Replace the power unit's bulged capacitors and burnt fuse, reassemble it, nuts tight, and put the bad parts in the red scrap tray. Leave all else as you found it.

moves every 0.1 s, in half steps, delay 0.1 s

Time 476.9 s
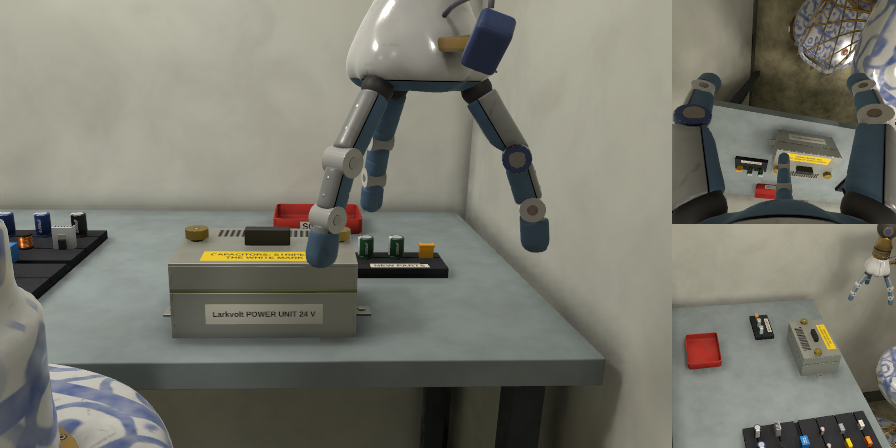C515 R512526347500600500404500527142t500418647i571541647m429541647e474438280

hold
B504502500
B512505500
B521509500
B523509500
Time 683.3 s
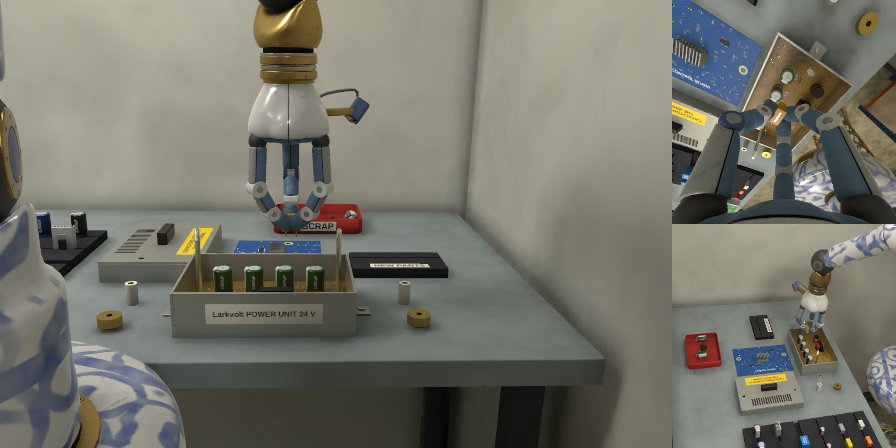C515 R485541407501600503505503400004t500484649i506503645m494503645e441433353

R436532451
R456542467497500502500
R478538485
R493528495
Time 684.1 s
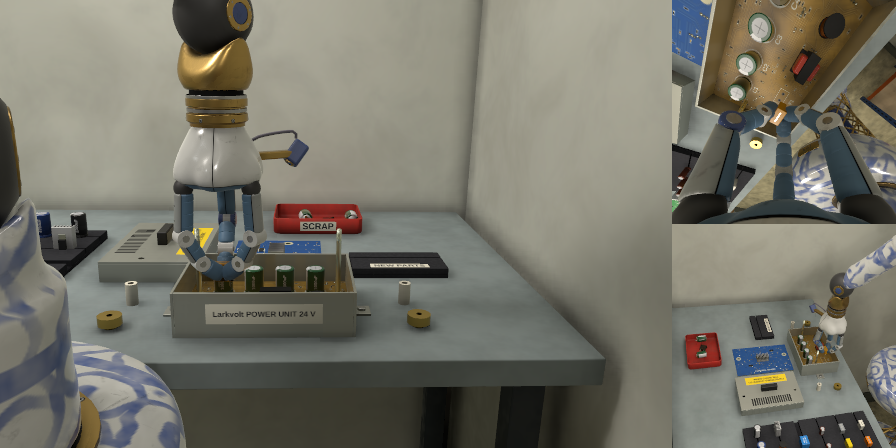C515 R470552395500600500504500400004t500484649i506503645m494503645e438431347

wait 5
R501506497504502503500
R501514497506504503500
R502520499
R502524499
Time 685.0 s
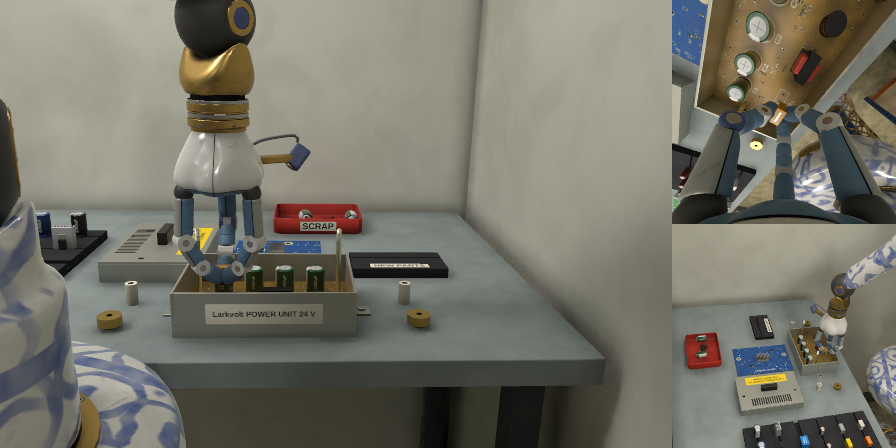C515 R470553395499600503503503400004t500484649i506503645m494503645e439431347

R502522499
R500516500
R500514500
R500512500
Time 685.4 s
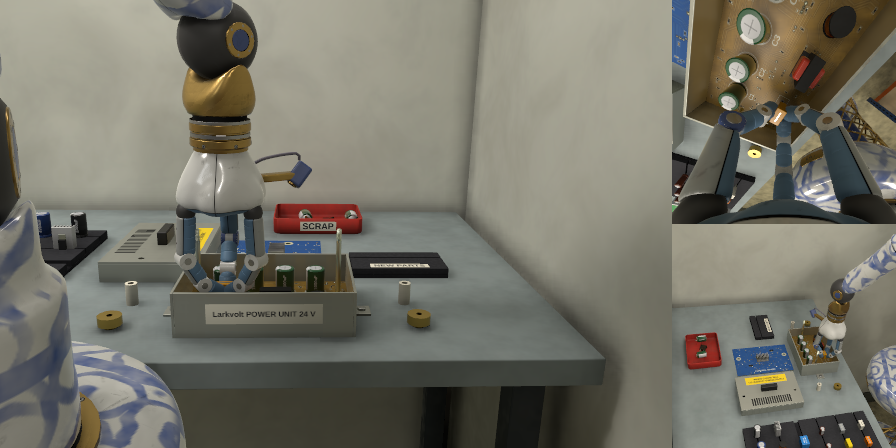C515 R470558395499600503503503400004t500484649i506503645m494503645e439433352

R500510500
R500510500
hold
hold
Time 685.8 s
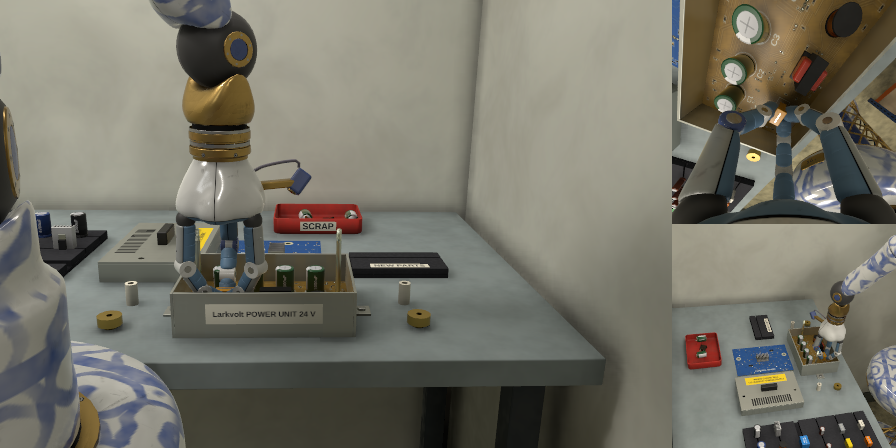C515 R470559395499600503503503400004t500484649i506503644m494503645e439434353

hold
hold
hold
R500510500500500500500
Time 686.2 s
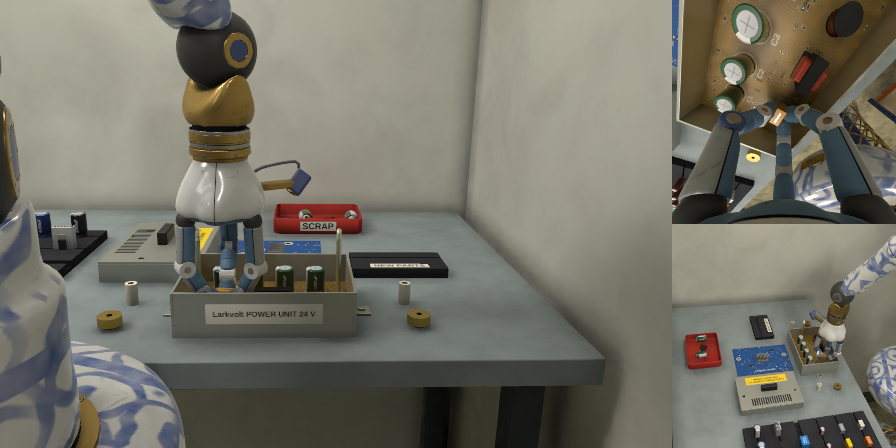C515 R470559395498600503503503400004t500484649i506503644m494503645e439434353

R500514500
R501516502
R501516502
R501514502m507485492
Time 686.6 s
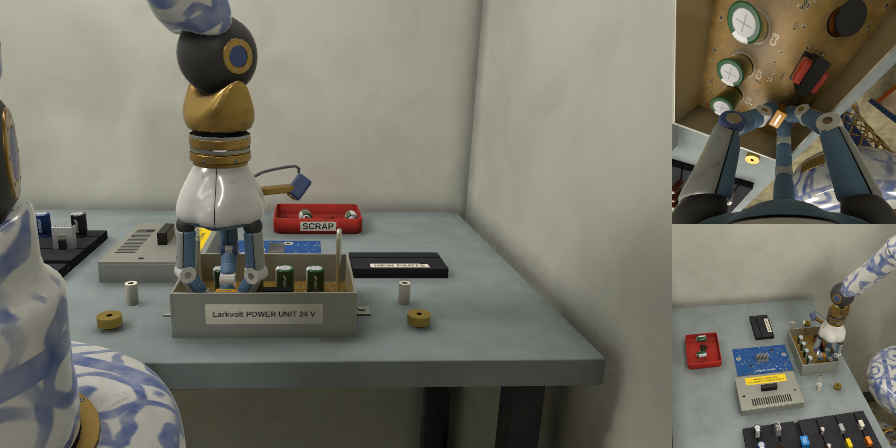C515 R470561395498600503503503400003t500484649i506503644m494503644e439434355

R499516503
Ri494488493
Rm507485492
R500506500
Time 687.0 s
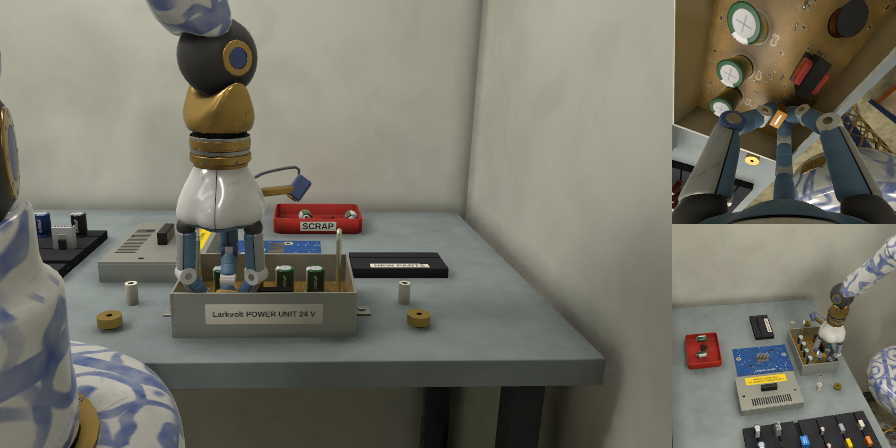C515 R470561395499600504503504400003t500485648i506504644m494504644e439434355

R500496500
R500494500
hold
hold
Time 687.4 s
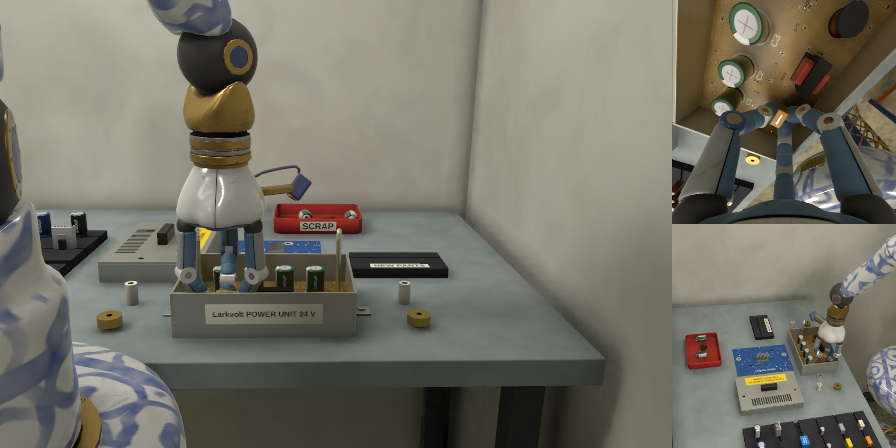C515 R470561395498600503503503400004t500485648i506504645m494504645e439434354

hold
Ri494487493
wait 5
R500500500
R500502500
hold
R500502500
hold
hold
Rt500517492i496492496m504490495
hold
hold
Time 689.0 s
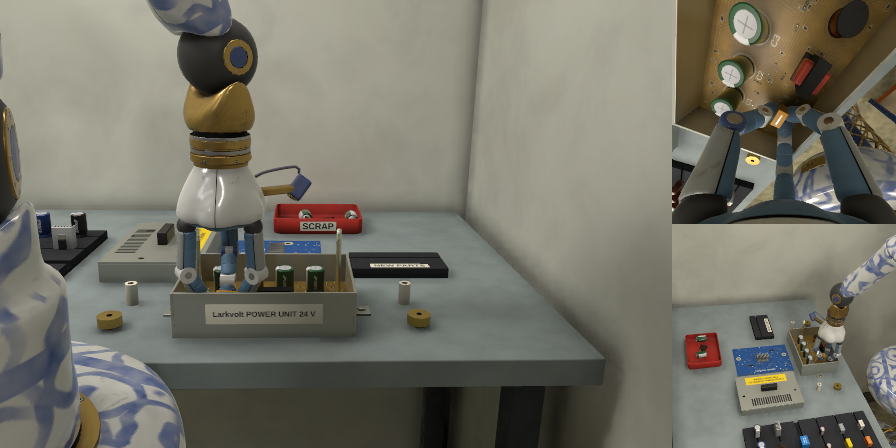C515 R470561395498600503503503400004t500485648i506504645m494504645e439434355

hold
hold
Ri498494498m503494498
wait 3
Rt500510496
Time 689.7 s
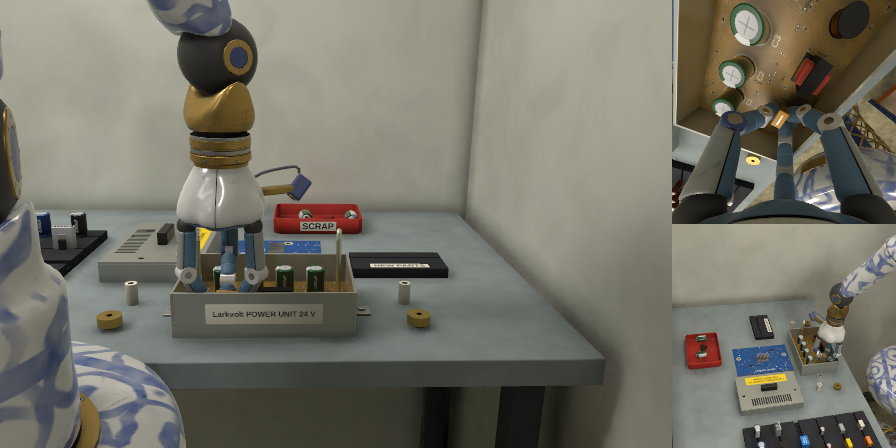C515 R470561395498600504503504400004t500486648i506505645m494505645e439434355

Ri499496499m502496499
hold
hold
hold
Rt500507497
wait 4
Rt500504499
hold
Rt500505498i499498499m501498499
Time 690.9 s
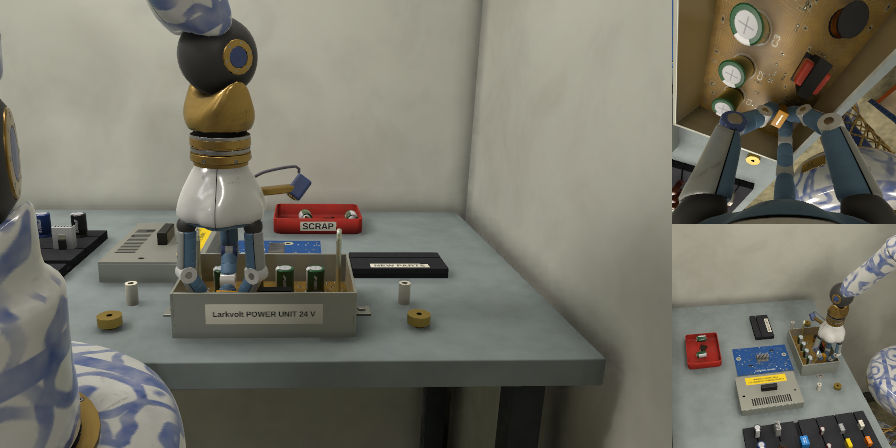C515 R470561395498600503503504400005t500484649i507505645m494505646e439434355

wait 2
Rt500499500i501500500m499500500
Ri502500500
Rt500499500m498500500
Rt500498500
hold
Ri502500500m499499500
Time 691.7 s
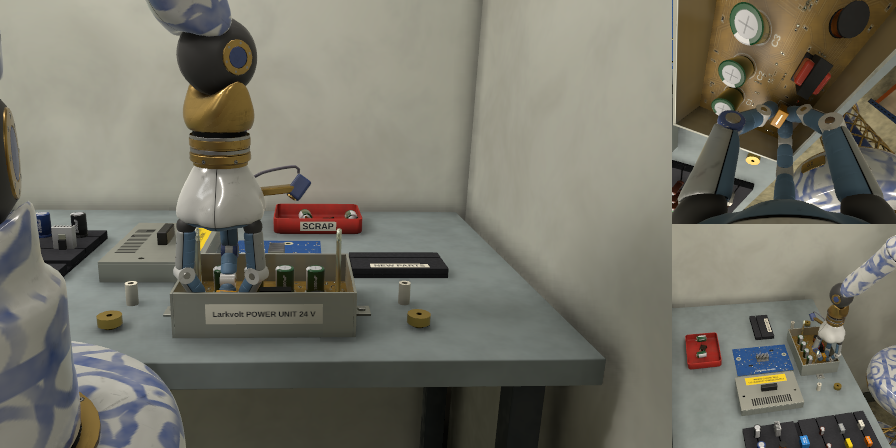C515 R470561395499600503503503400008t500483649i507505645m492506646e439434355

hold
hold
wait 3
R502498499
R502496499
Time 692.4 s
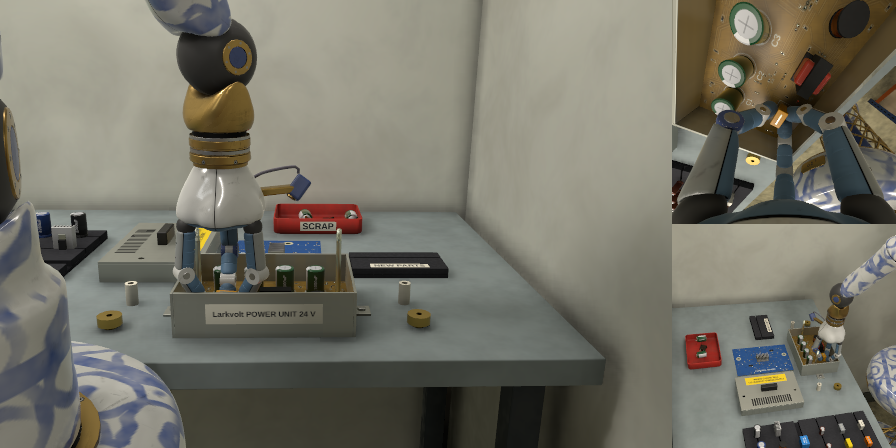C515 R470561395499600503503503400009t500482649i507505644m492506646e439434355

R500492500t500498500i501501501m501500500
R499490498m502500500
R500488500t500498500i500501501
R500488500t500498500m501500500
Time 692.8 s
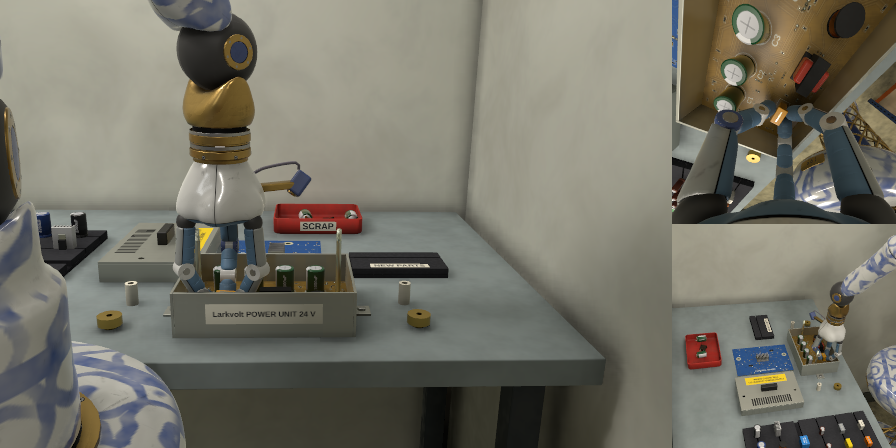C515 R470559395499600503503503400011t500480649i509506645m492506646e439434353

R500492500
Rm499499500
Ri500499499
R500494500
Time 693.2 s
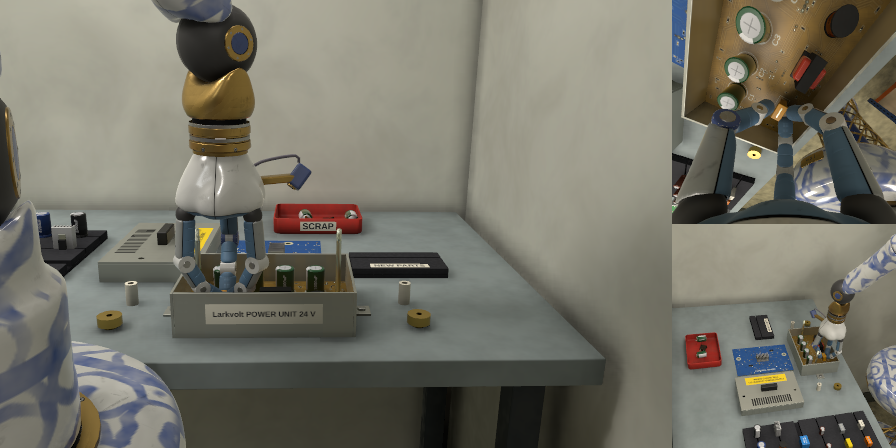C515 R470558395498600503503503400012t500478649i509507646m493506646e439433352

R499474503495500498500m499500500
R499462503494500497500
R500474500t500502499
R502492499497500499500i499499500m500499500
